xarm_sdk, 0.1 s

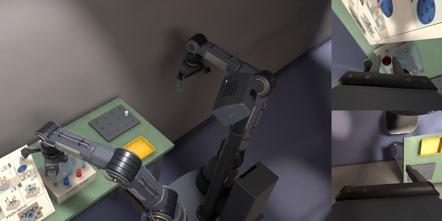R 396 -243 256, 0 0 -100, 0 100 0, 110. L 413 441 143, 0 0 -100, 86 -51 0, 32. Base. Camera -464 889 1479, 46 -54 -71, -67 -73 12
right.set_servo_cartesian([396.0, -242.7, 256.4, -179.9, -0.1, 179.9])
right.set_gripper_position(850)
left.set_servo_cartesian([412.8, 440.7, 143.2, 180.0, 0.2, 59.2])
left.set_gripper_position(250)
base.move(0.0, 0.0, 0.0)

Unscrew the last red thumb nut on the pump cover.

right.set_servo_cartesian([396.2, -242.5, 256.4, -179.9, -0.1, 179.9])
left.set_servo_cartesian([412.8, 441.0, 142.9, 179.9, 0.2, 48.3])
left.set_gripper_position(3)
base.move(0.0, 0.1, 0.0)
